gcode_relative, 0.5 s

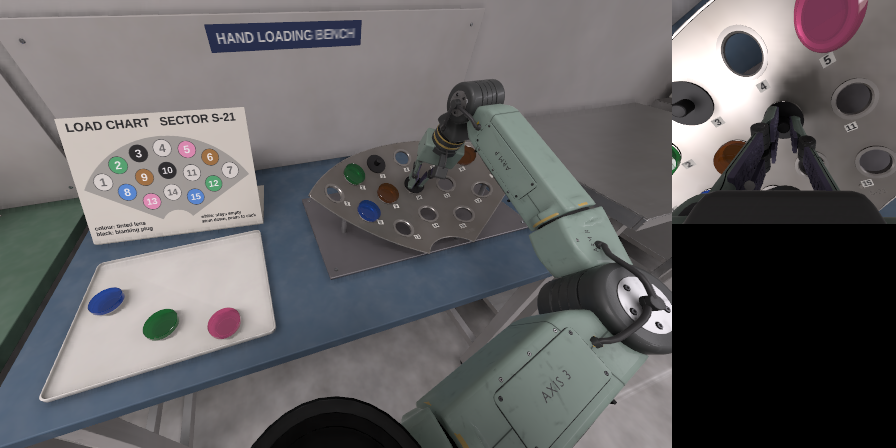R 822 -215 962, 39 13 -91, -16 -97 -20, 14. Base. Head 0 42. Camera 239 0 1335, 74 0 -67, 0 -100 0

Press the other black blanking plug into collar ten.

G91 G1 X5.6 Y2.4 Z-12.0 A0.0 B0.0 C0.0 S0.2
